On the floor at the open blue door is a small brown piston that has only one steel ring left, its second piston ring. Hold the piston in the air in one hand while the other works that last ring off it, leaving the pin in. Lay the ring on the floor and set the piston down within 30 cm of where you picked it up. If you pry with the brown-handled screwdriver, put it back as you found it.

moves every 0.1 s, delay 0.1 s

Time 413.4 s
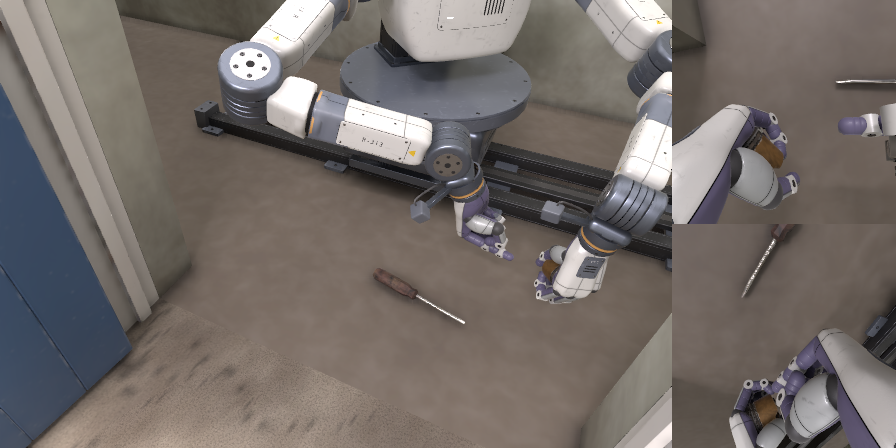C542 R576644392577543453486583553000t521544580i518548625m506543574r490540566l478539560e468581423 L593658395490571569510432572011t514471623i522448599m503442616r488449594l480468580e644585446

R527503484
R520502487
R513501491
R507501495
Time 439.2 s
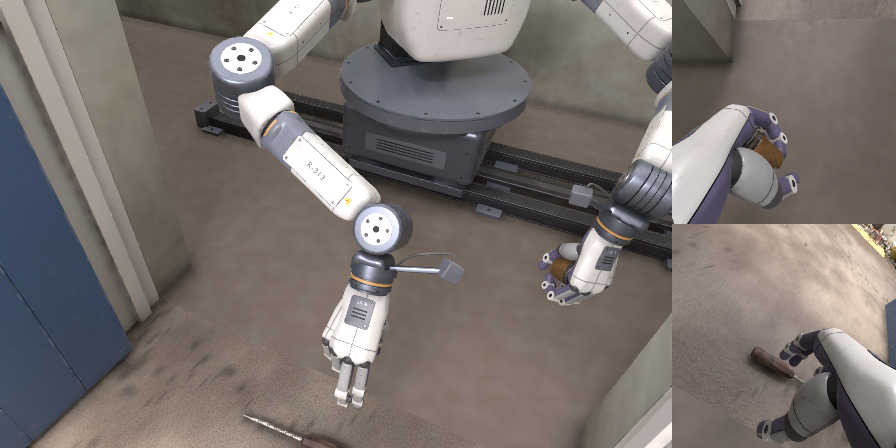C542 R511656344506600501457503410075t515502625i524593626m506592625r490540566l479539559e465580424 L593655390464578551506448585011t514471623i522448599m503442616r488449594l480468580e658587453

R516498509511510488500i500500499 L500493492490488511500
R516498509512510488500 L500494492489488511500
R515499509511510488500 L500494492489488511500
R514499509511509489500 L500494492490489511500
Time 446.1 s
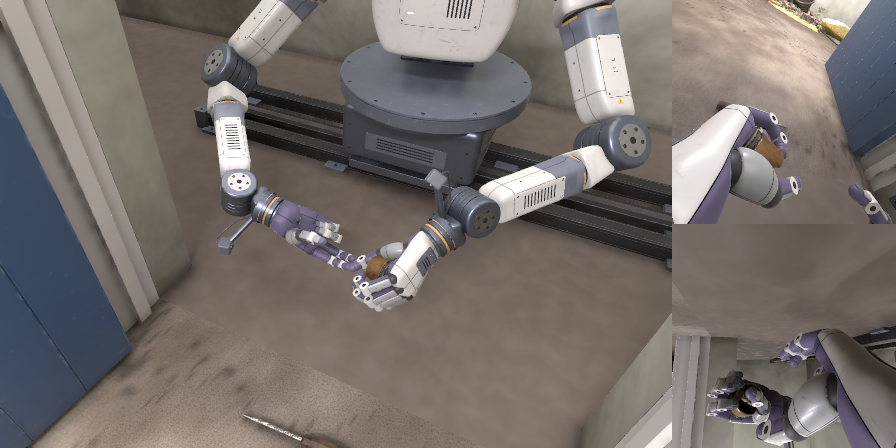C542 R500649399568473432555581523077t515500625i524593625m506593625r490540566l479539559e442613504 L507645381412545517516494599014t512474625i522448599m503442616r488449594l476443601e627617435

Lt499488498l499486503
Lt503493499l498486502
Lt506498500l498485501
hold
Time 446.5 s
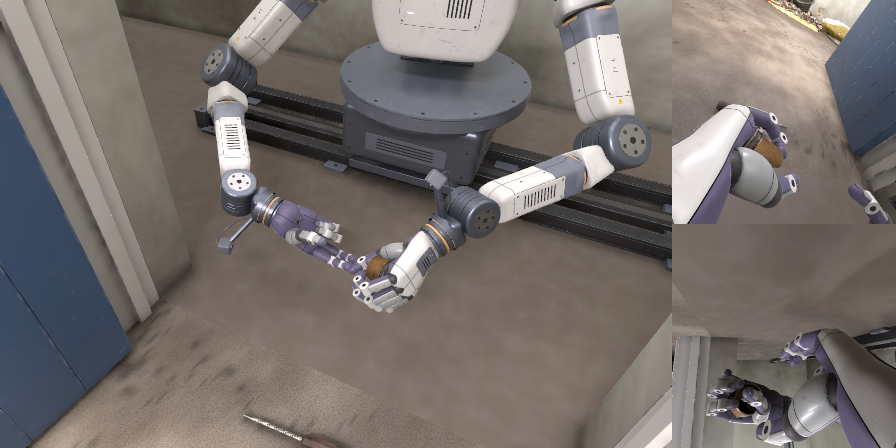C542 R500649399568473432555581523077t515500625i524593625m506593625r490540566l479539559e442613504 L507645381412545517516494599012t514471624i522448599m503442616r488449594l475425605e627617435

R502499498
R505498495 Lt496502500l497485497
R510496490501500499500 Lt493502500l497485497
R513495486 Lt491502500l497485496
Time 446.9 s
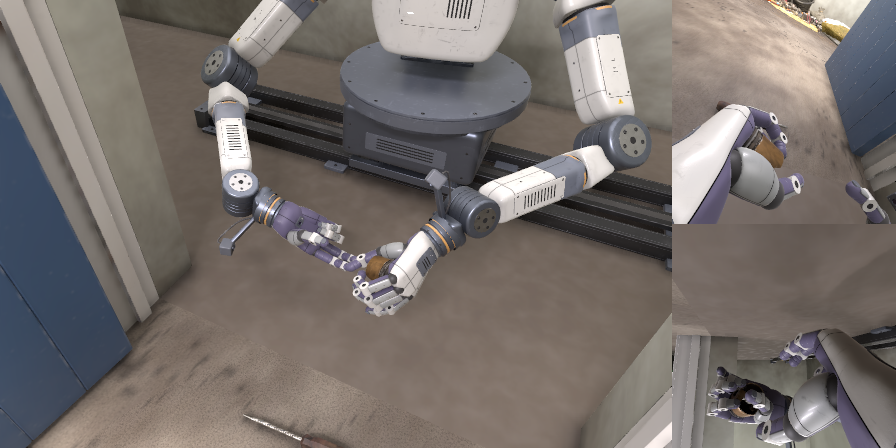C542 R501649398568473432555581523077t515500625i524593625m506593625r490540566l479539559e442613503 L507645381412545517516494599015t516475624i522448599m503443616r488450594l472409604e627617435

R515494485501500499500 Lt493498500l497489496
R516494484 Lt496495500l498491497
R514494485501500499500 Lt501491500l498493497
R513495487
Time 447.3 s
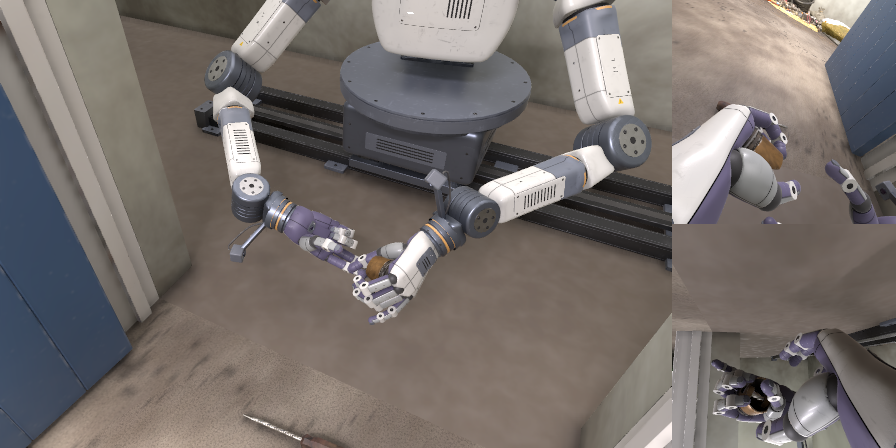C542 R507646391568473431556579524077t515500625i524593625m506593625r490540566l479539559e445614497 L507645381412545517516494599018t511478625i522448599m503443616r488449594l468394600e627617435

R508497491
R504499496 Lt503495499l499496498
Lt505493498
Lt505490497l499496498
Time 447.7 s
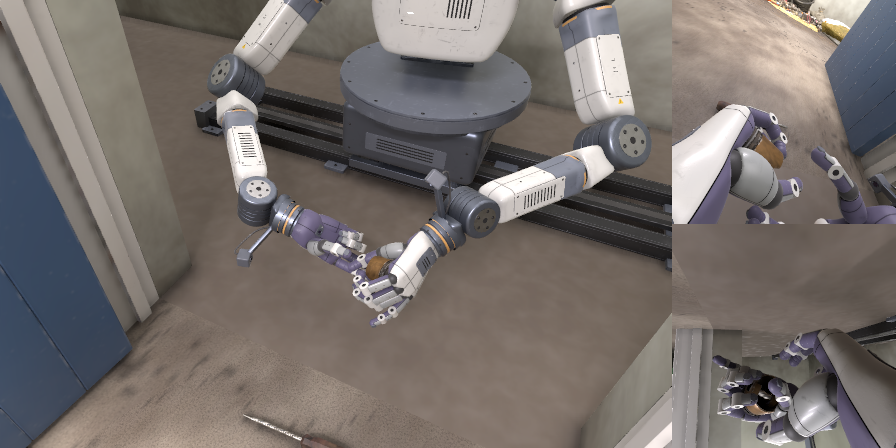C542 R510645388567473431556579524077t515500625i524593625m506593625r490540566l479539559e447614493 L507645381412545517516494599016t515476625i522448599m503442616r488449594l467390597e627617435

R500499500 Lt503489497l499496498
Lt499491498l499497498
R502499498500499499500 Lt495495500
R503499497
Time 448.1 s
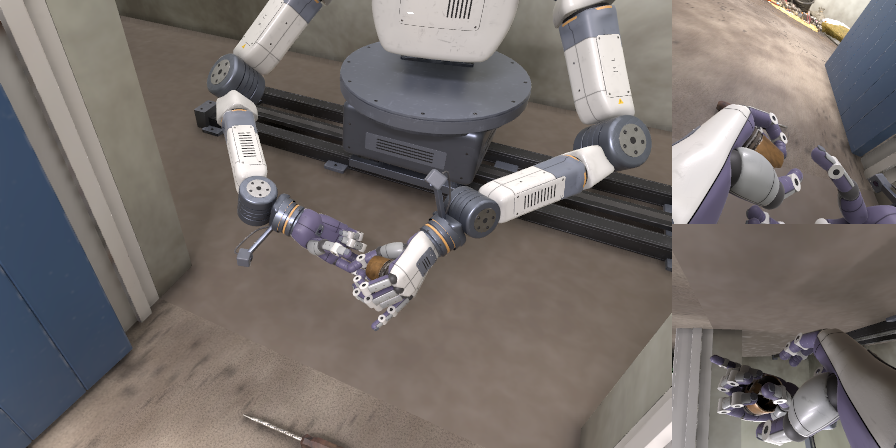C542 R510645388567473431556579524077t515500625i524593625m506593625r490540566l479539559e447614493 L507645381412545517516494599009t519469622i522448599m503443616r488450594l466385595e627617435

R504498496
R504498496
R505498496
R504499496
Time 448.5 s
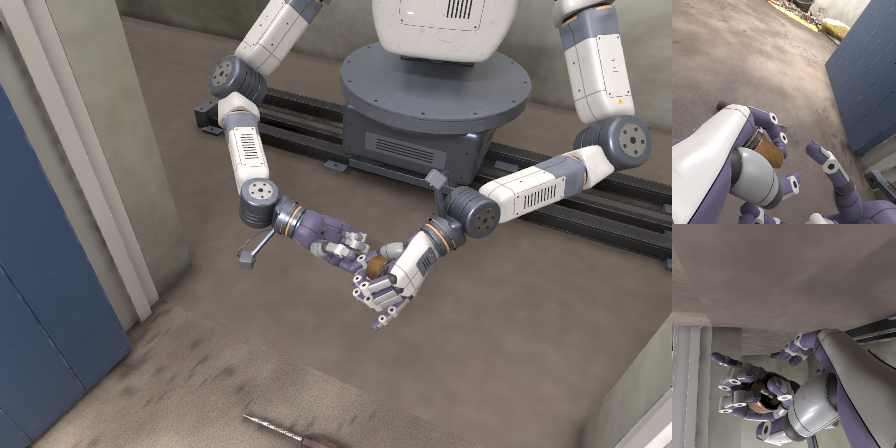C542 R512644387568472432557578525077t515500625i524593625m506593625r490540566l479539559e448614492 L507645381412545517516494599012t515472623i522448599m503443616r488449594l466385594e627617435

R504499496
R504498496
R504498496
R504498496
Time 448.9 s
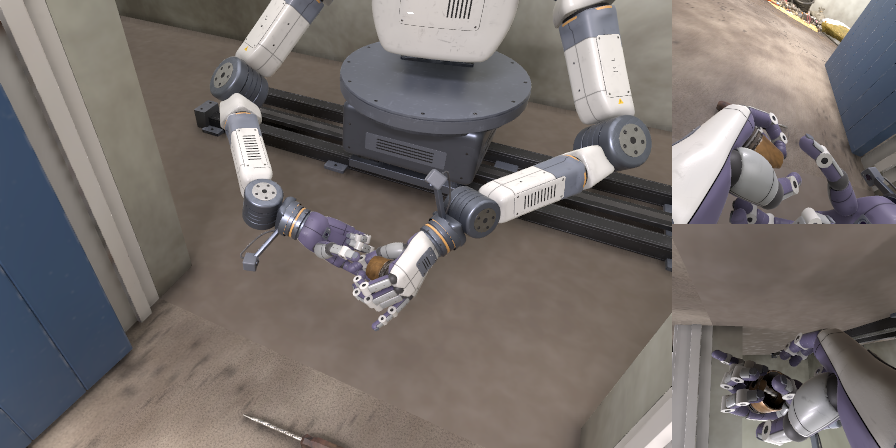C542 R514643385568472432557578525077t515500625i524593625m506593625r490540566l479539559e449614490 L507645381412545517516494599012t515472623i522448599m503443616r488449594l466385594e627617435

R504498495
R504498495
R504498496
R504499496
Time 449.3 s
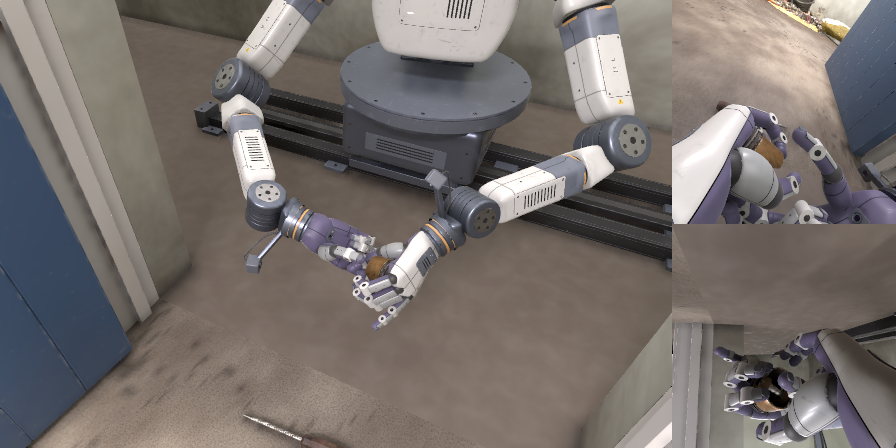C542 R515643383568472432557578525077t515500625i524593625m506593625r490540566l479539559e450614488 L507645381412545517516494599012t515472623i522448599m503443616r488449594l466385594e627617435

R504498496
R504498496
hold
R501500499
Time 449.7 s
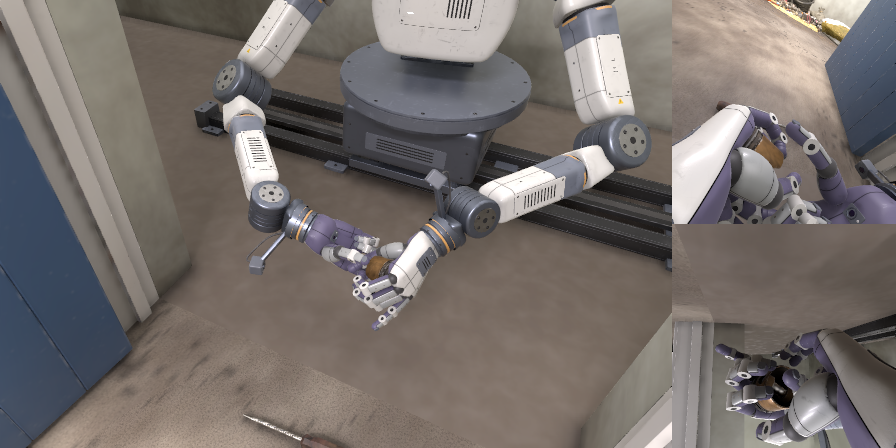C542 R517642382568472432557578525077t515500625i524593625m506593625r490540566l479539559e451614486 L507645381412545517516494599012t515472623i522448599m503443616r488449594l466385594e627617435

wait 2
R500500500501500500500t500503499i500494500m500495500
R500500500501501501500
Rt500504500i500494500m500495500
Rt500506500i500494500m500495500
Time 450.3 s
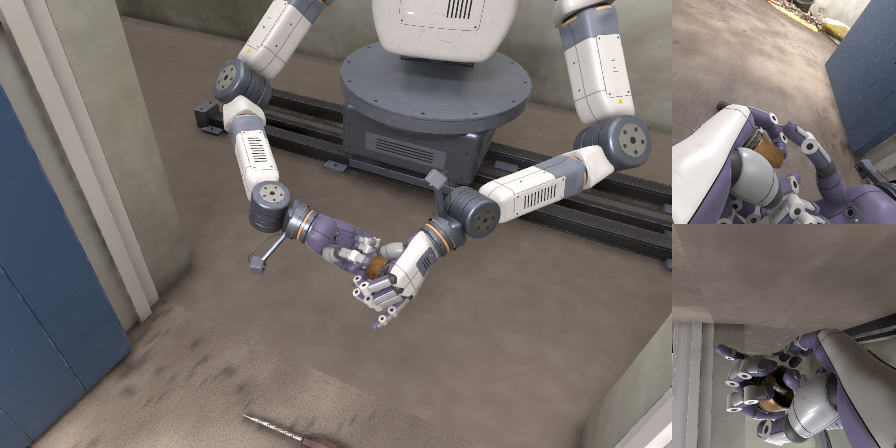C542 R517642381568473431557579525071t515503624i524588625m506589625r490540566l479539559e451614486 L507645381412545517516494599012t515472623i522448599m503443616r488449594l466385594e627617435

R500500500t500506500i500494500m500495500
Rt500505500i500494500m500495500
Rt500505500i500495500m500495500
Rt500505500i500495500m500495500
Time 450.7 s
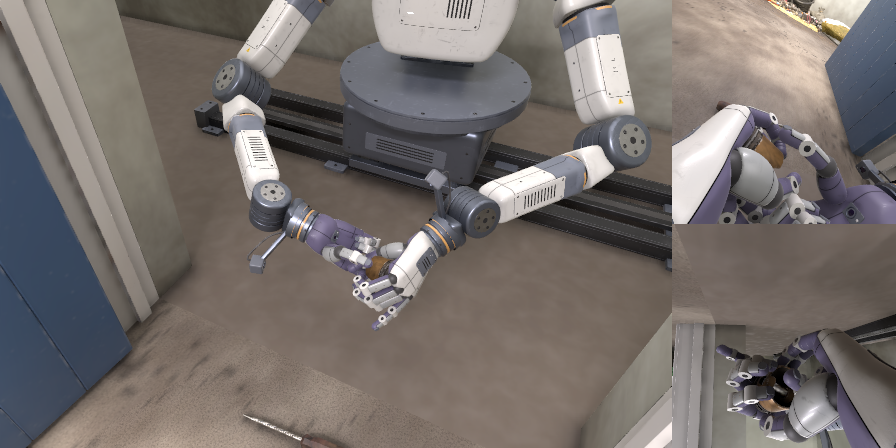C542 R517642381567474431556579525059t515509624i523582625m506584625r490540566l479539559e451614486 L507645381412545517516494599012t515472623i522448599m503443616r488449594l466385594e627617435

Rt500504500i500495500m500495500
Rt500504500i500495500m500495500
Rt500504500i500501500m500495500
Rt500504500m501500500
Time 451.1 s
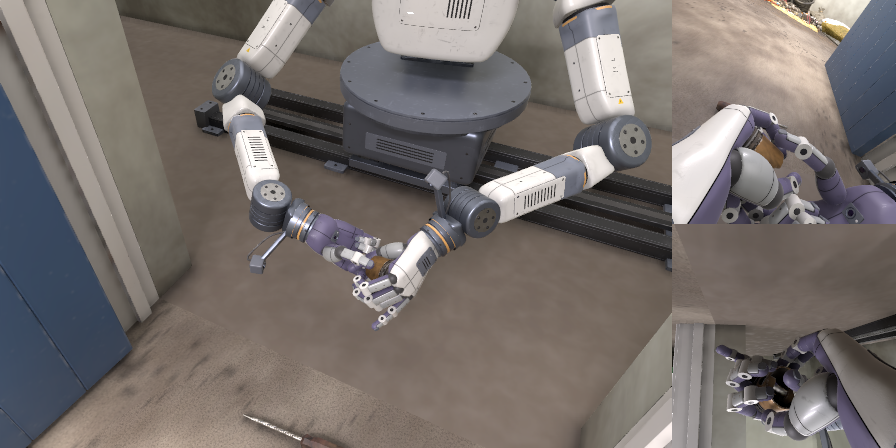C542 R517642381568474431556579525047t515515624i524576625m506577626r490540566l479539559e451614486 L507645381412545517516494599012t515472623i522448599m503443616r488449594l466385594e627617434

Rt500499500i500499500m500499500
Rt500507499i500495499m500495498r500500499l500500499
Rt501516497i499490499m500490497r500500497l500500497
Rt501523495i499488498m500488496l501500497
Rm500488497r500500497
Rt501522495i499488498m499487497r500500497l501501498
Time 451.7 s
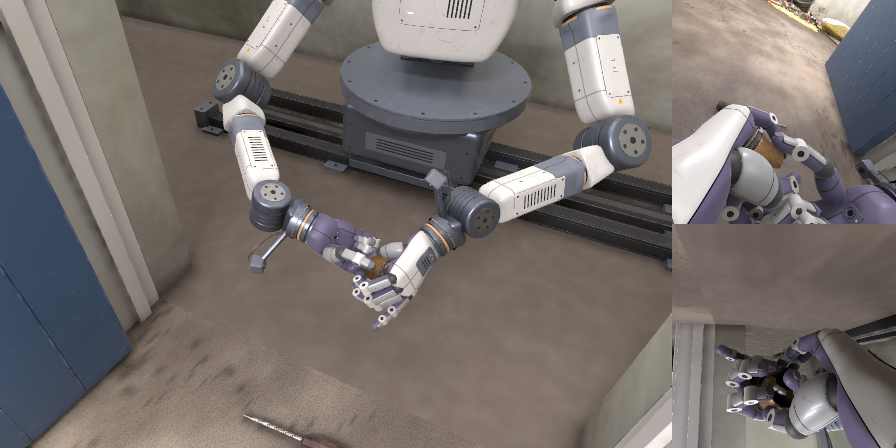C542 R517642381567474431556579525043t515518624i524575625m506576625r490540564l479539557e451614486 L507645381412545517516494599012t515472623i522448599m503443616r488449594l466385594e627617434

Rr500500497l501501498
Rr500500497l500500498
Rr500500497l500500498
Lt500515500i501490507m500490499r500490508
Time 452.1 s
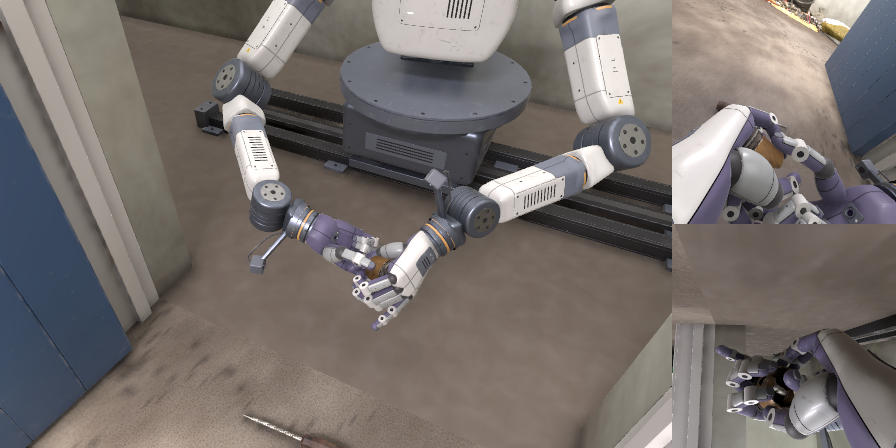C542 R517642381567474431556579525042t515518624i524575625m506576625r490540561l479540554e451614486 L507645381412545517516494599012t515472623i522448599m503443616r488449594l466385594e627617435

Rr500501498l500501498 Lt500521500i500488508m500491499r501490508
Lt501520499i500488507m500488503r501489508
Lt501514499i500487506m499484505r502488506
Rr500501499l500501499 Lt500513499i501486505m499484505r501487506
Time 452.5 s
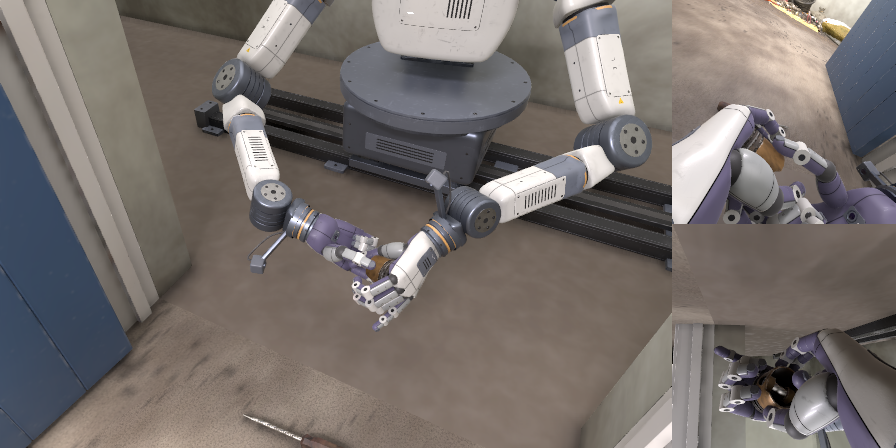C542 R517642382567474431556579525042t516518624i524575625m506576625r490541558l479541552e451614487 L508645380412545517516494599034t516483624i522437607m503433616r489440602l466385594e627616434

Lt499515500i500485504m500483503r500486505l500499499
Rt499522495m500488497r500501499 Lt498515501i500485503m501482502r499486504
Lt499511501i500485501m500482500r499485503
Lt500507500i500488501m500482499r499485502
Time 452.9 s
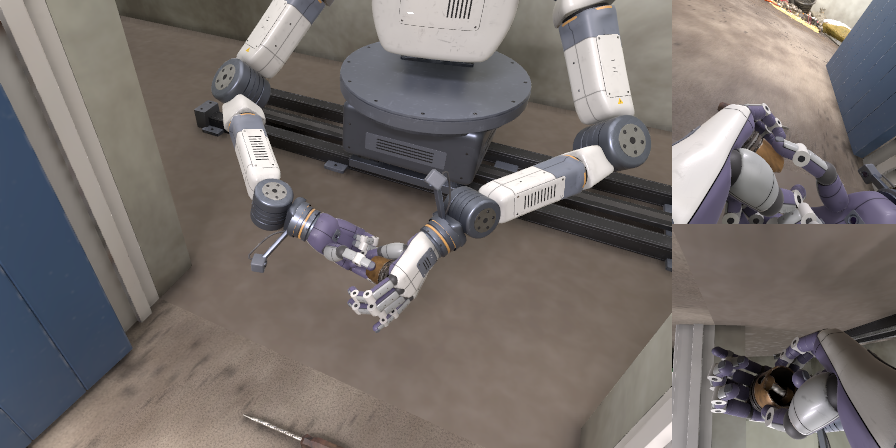C542 R518642382567474431556579525042t517518624i524575625m506575625r490543557l478541551e451614487 L507645380412545516515494599058t515487624i523418613m503410622r489422609l466384594e627617434

Lt501504499i500491501m500482497r499485500
Lt501503499i500494502m500484497r499488500
Lt501502499i500495502m500488498r500491501
Lt501502499i500495501m499492499r500494501
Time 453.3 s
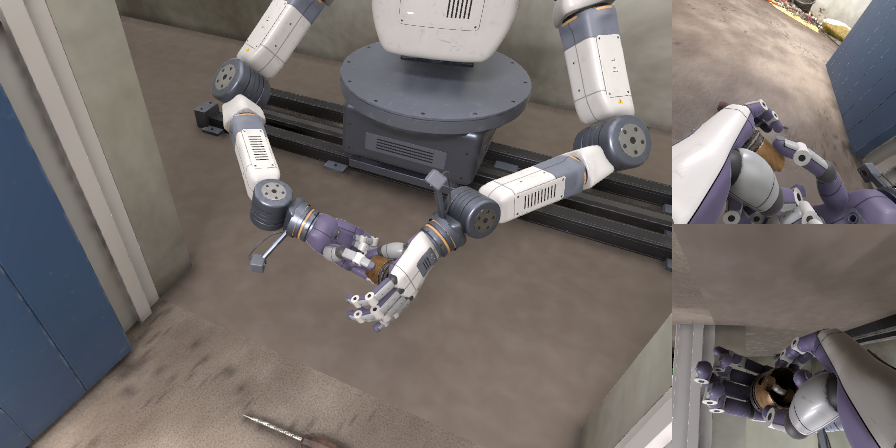C542 R517642382567474431556579525042t516518624i524575625m506576625r490543556l478541551e451614487 L507645380412545516515494599075t515485624i523404615m503386620r488403611l466384593e627617434

Lt500503499i500494501m500494500r500494501
L501499501t499505500i501494501m500494500r500494501
L503498499t498509501i501495501m500495499r500495501
L504497499t498511501i501495500r500495501
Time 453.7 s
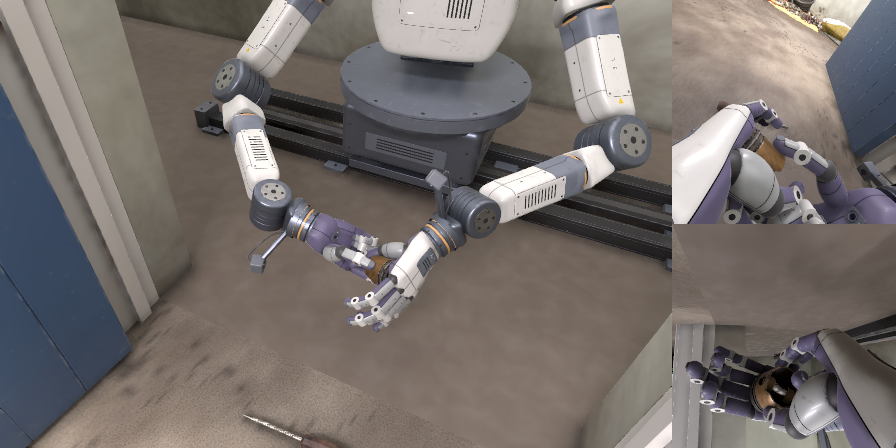C542 R517642382567474431556579525042t515518624i524575625m506576625r490543556l478541551e451614487 L508645380412545517516494599082t516483623i523396617m503376619r488394613l466384593e627616434

L504496499t499506501i500494500r500495501
L504496500t500501500i499498501m500500501r499497502
L504496500t501499500i499502503m501500502r499499502
L504496500i499503503r499499502l500499499
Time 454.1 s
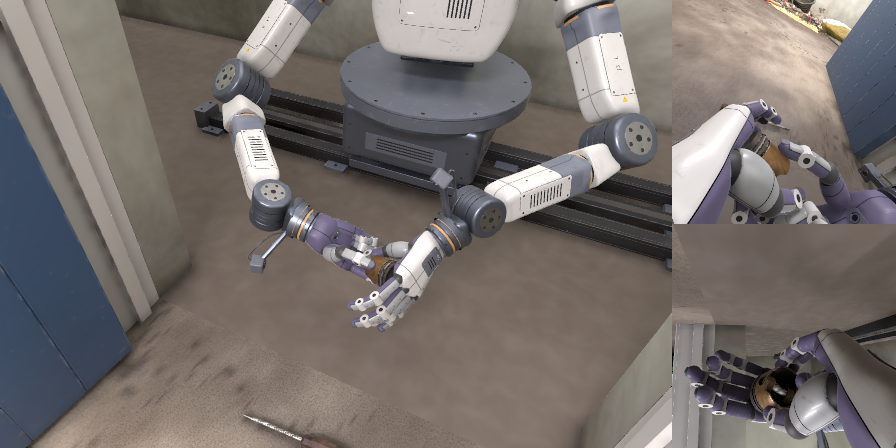C542 R517642382567474431556579525042t515518624i524575625m506576625r490543556l478541551e451614487 L509644380412545517516494599091t514488624i524390617m503373618r488388614l466384593e629615434

L504496500i499501502
L504496500i500498501r499498501
L504496500i500497500r499497501
L505496500i500496500r499496500
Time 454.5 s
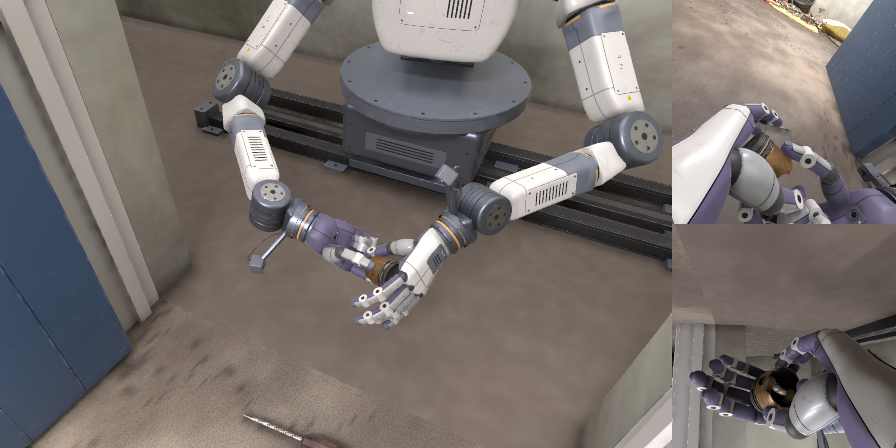C542 R517642381567474431556579525042t515518624i524575625m506576625r490543556l478541551e451614486 L511642380412545517516494599089t515487624i522391620m504373620r487386616l466383592e631614433

L505496500i500496499r500495499
L505496501i500495499r500495499
L504497501i500495498r500495499
L504497501i500495498
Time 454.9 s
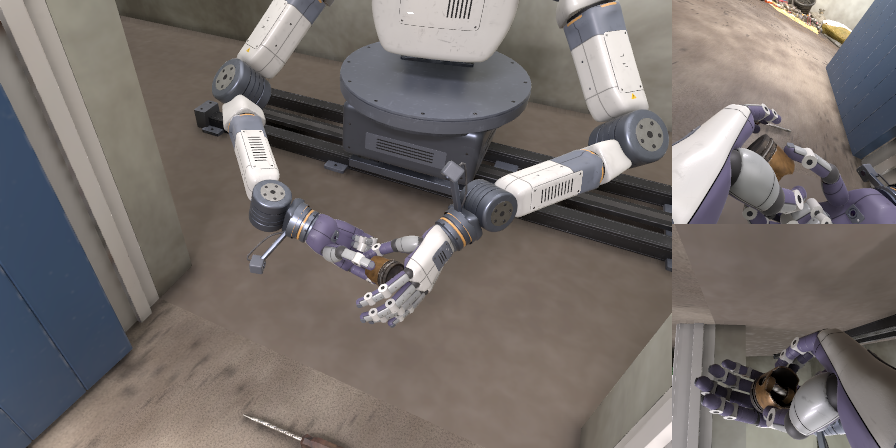C542 R517642381567474431556579525042t515518624i524575625m506576625r490543556l478541551e451614486 L513641380412545517516494599093t515487624i523386619m504373620r486380616l466383592e633614433

L504497501i500495498r500498499
R500500500 L505496501
L505496501i500497498
L504496502
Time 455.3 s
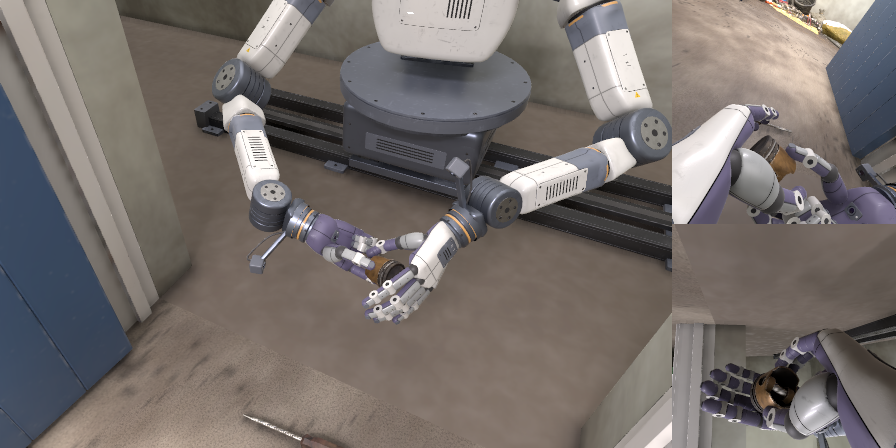C542 R517642381567474431556579525042t515518624i524575625m506576625r490543556l478541551e451614486 L515639380412545517516494599096t515487624i523379617m504373620r486376615l466383592e635613434

L504497502
L504497502
L504497501
L504497500
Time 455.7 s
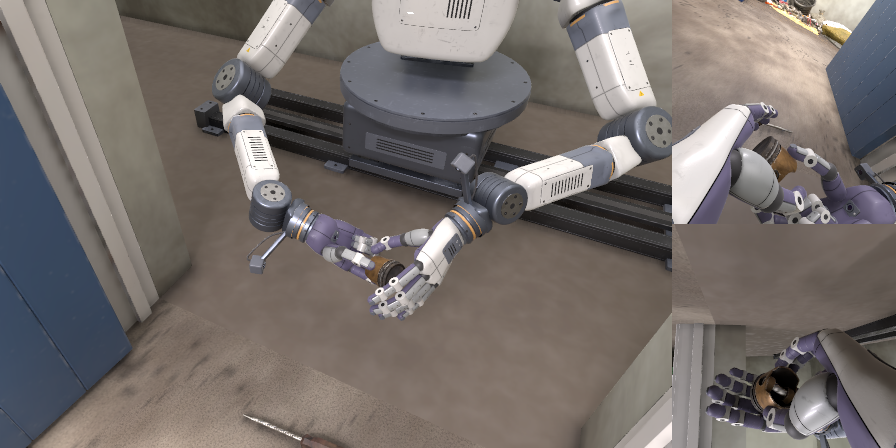C542 R517642381567474431556579525042t515518624i524575625m506576625r490543556l478541551e451614486 L517638381412545517516494599096t515487624i523377615m504373620r486376614l466383592e637613434

L505497500
L505497499
L504497498
L504497498
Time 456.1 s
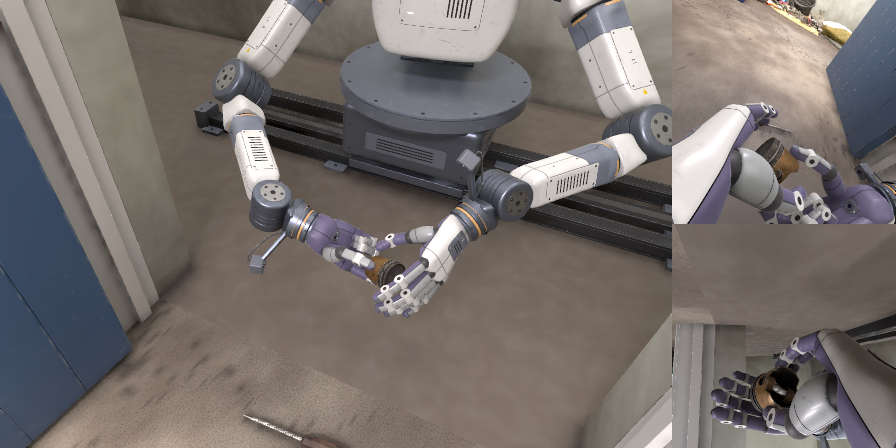C542 R517642381567474431556579525042t515518624i524575625m506576625r490543556l478541551e451614486 L518637381412545517516494599096t515487624i523377615m504373620r486376614l466383592e639612434

L505497498t500499500
L505498497
L504498497
L504498497
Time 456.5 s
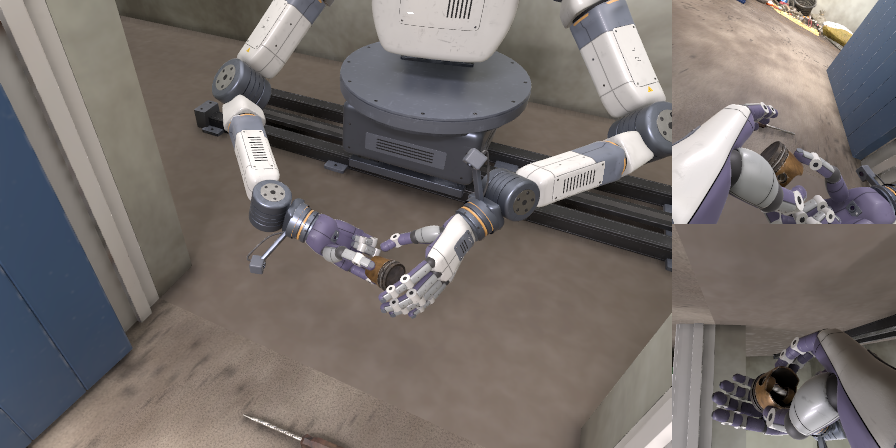C542 R517642381567474431556579525042t515518624i524575625m506576625r490543556l478541551e451614486 L520636380412545517516494599096t515487624i523377615m504373620r486376614l466383592e640610433

L504499496
L504499496
L505499496
L505499496
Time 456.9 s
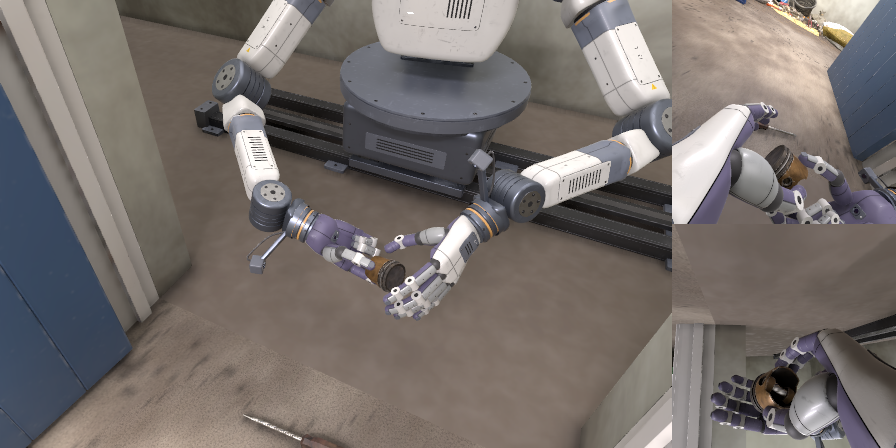C542 R517642381567474431556579525042t515518624i524575625m506576625r490543556l478541551e451614486 L522635379412545517516494599096t515486624i523377615m504373620r486376614l466383592e642608433

L504499496
hold
hold
hold
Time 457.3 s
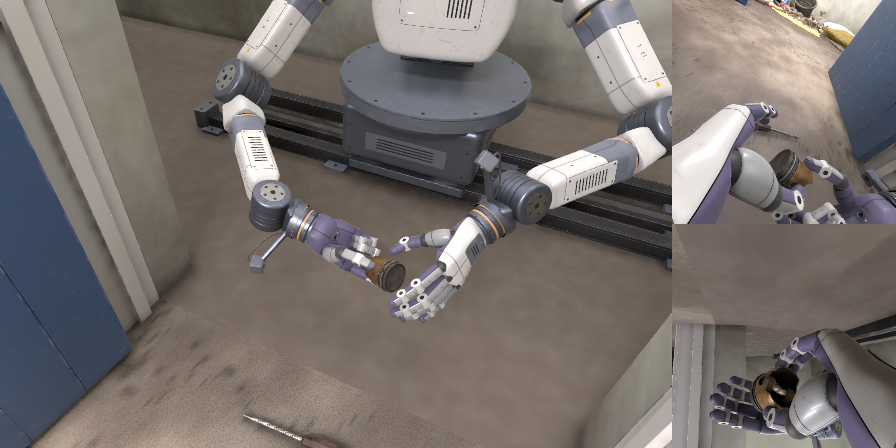C542 R517642381567474431556579525042t515518624i524575625m506576625r490543556l478541551e451614486 L524635377412545517516494599096t515486624i523377615m504373620r486376614l466383592e643607432

R499500501498498500500 L503499500
R498500503497496500500 L506497500501500500500
R497501504495494501500 L509496500502500500500
R497501504494492501500 L511497502503500501500
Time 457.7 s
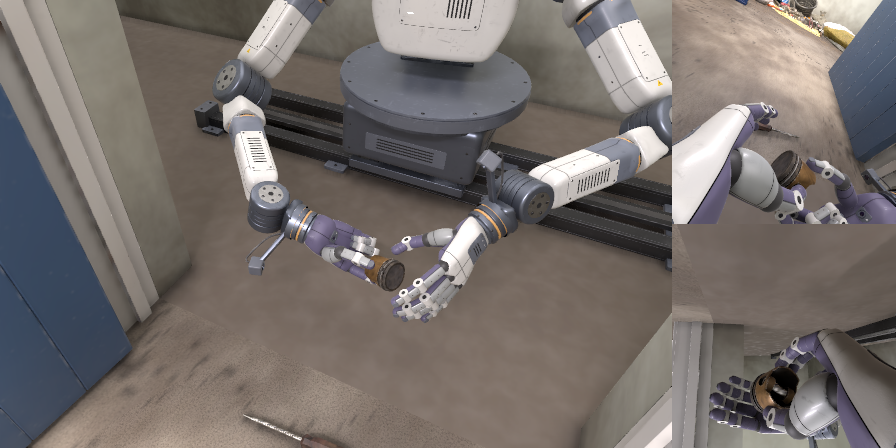C542 R517642382569473433556579525042t515518624i524575625m506576625r490543556l478541551e451614486 L524634377412545517516494599096t515486624i523377615m504373620r486376614l466383592e644606432

R496501505493491501500 L509499504504500501500
R496501505493491501500 L505501506505501501500
R496502506493491501500 L501503507505501501500
R496502505493491501500 L500505507505501501500
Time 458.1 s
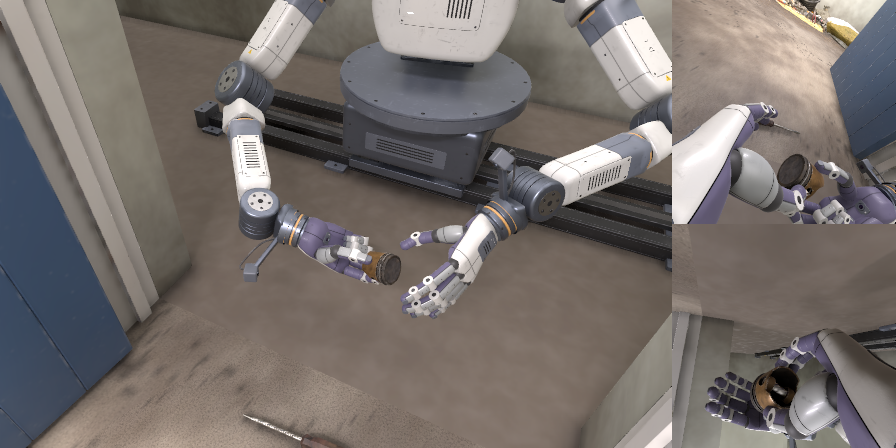C542 R515643385577468445551582524042t515518624i524575625m506576625r490543556l478541551e453614484 L528634379412543520516488598096t515486624i523377615m504373620r486376614l466383592e647604432

R496502506492491501500 L499506508506501500500
R496501505492491501500 L498505508506500500500
R496501505493492501500 L498505508505500501500
R497501505494492502500 L498505508505501501500
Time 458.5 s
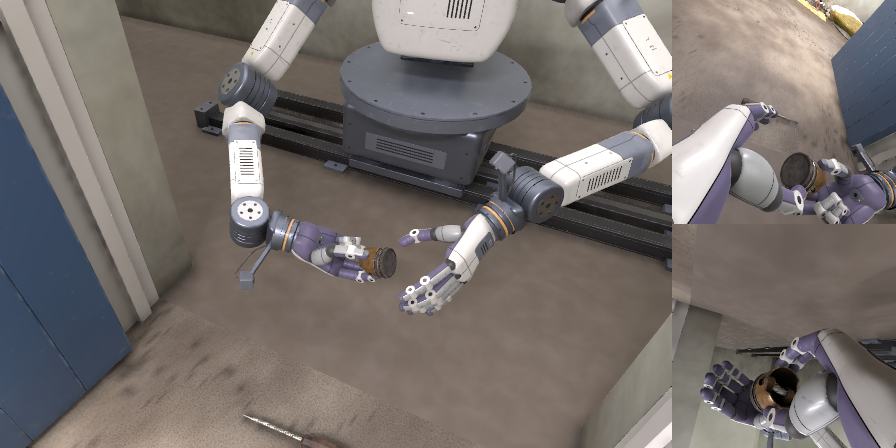C542 R514643388584464459547586521042t515518624i524575625m506576625r490543556l478541551e455614482 L528635382412541524517481597096t515486624i523377615m504373620r486376614l466383592e648603432

R497501505494493501500i498487498r500501499 L498504506504501501500
R498500503495494501500 L499503505503500500500
R498500502496495501500 L499504505503500500500
R499500502
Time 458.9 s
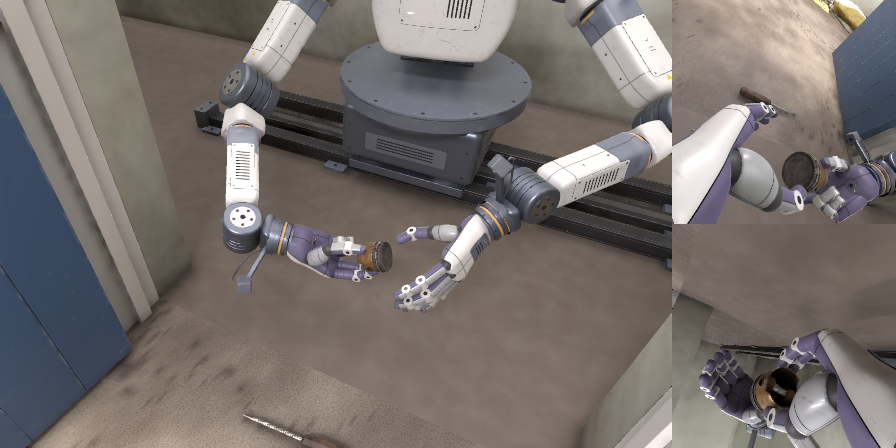C542 R513644390588462471544588518042t515518624i524575625m506576625r490543556l478541551e456613479 L527637385411538527518476595096t515486624i523377615m504373620r486376614l466383592e648603432

R500501501499498500500
L500500501
hold
L500500500
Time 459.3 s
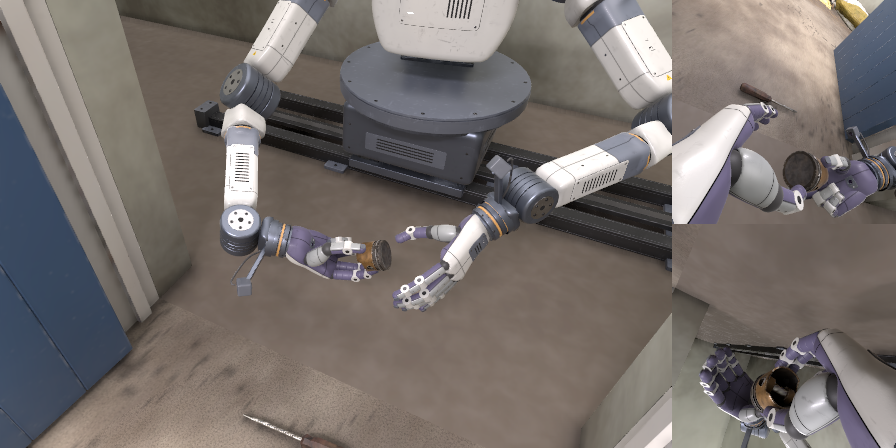C542 R513644390589462475543589518042t515518624i524575625m506576625r490543556l478541551e457613477 L527638386411538527518474595096t515486624i523377615m504373620r486376614l466383592e648603432

hold
Lt500501500i500501501
Lt500506501i501505503m501503501r500509504l501502502
Lt500515501i501511506m502510503r501545506l503518511
Lt500520500i501514507m502516505r503574483l510558508
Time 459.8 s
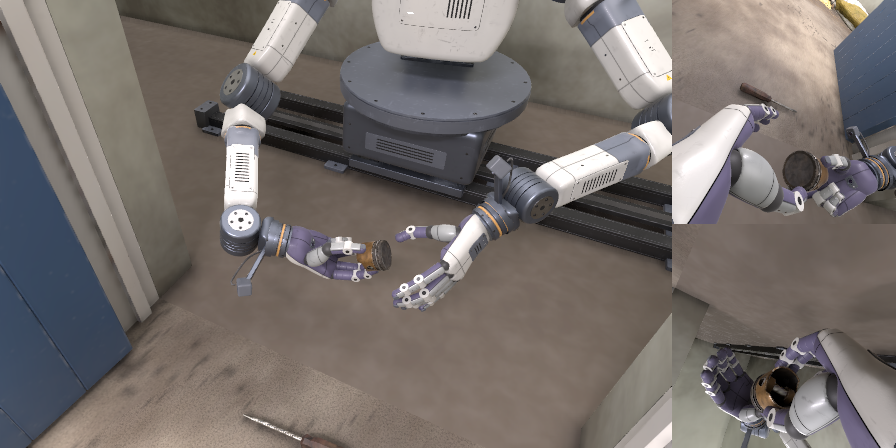C542 R513644390589462475543589518042t515518624i524575625m506576625r490543556l478541551e457613477 L527638386411538527518474595096t515490625i523381618m504375621r486383617l466385594e648603432

Lt500519498i500511506m502516504r504568455l512573478
Lm501510502r502534449l508551457
Lr501508468l503518464
Lr501500489l501502484
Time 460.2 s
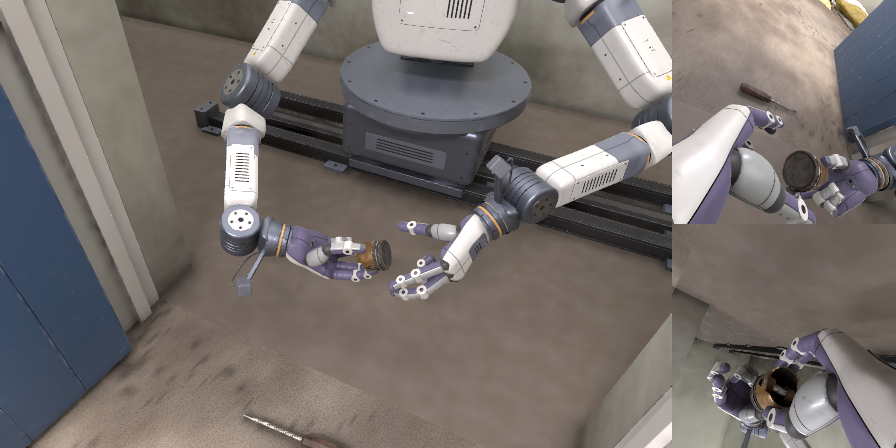C542 R513644390589462475543589518042t515518624i524575625m506576625r490543556l478541551e457613477 L527638386411538527518474595096t515511623i524394624m506393625r490460572l478461570e648603432

Lr500500498l501500497
L499500500t500489501i500512501m500512500r500500499l500500497
L498501501
L497502501t500487501i500511500m500512500l500500498
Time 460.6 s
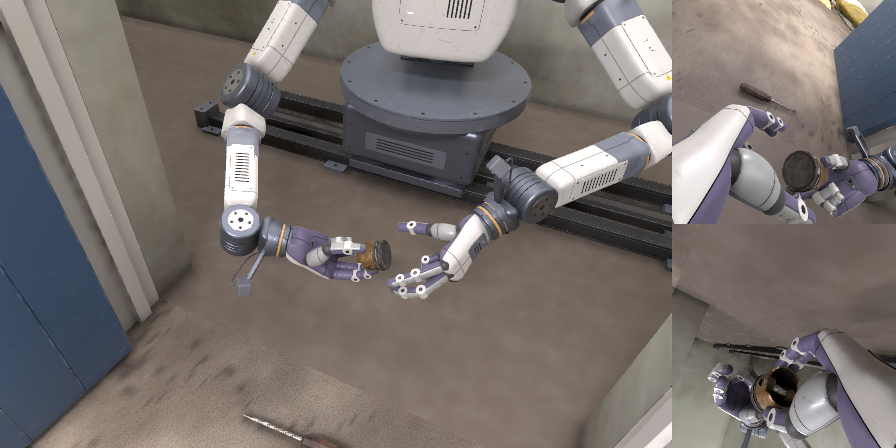C542 R513644390589462475543589518042t515518624i524575625m506576625r490543556l478541551e457613477 L527638386411538527518474595089t515506624i523403626m506400625r490460566l479461561e648604432

L496502501t500498500i500497499m500501500
Rt502522496m501488497 L495502501t501485501i500505501m500508500r500500499l501500498
L495502502t500496500i500504500m500505500r500499500l501500500
L494502502i500503500m500505500r500500501
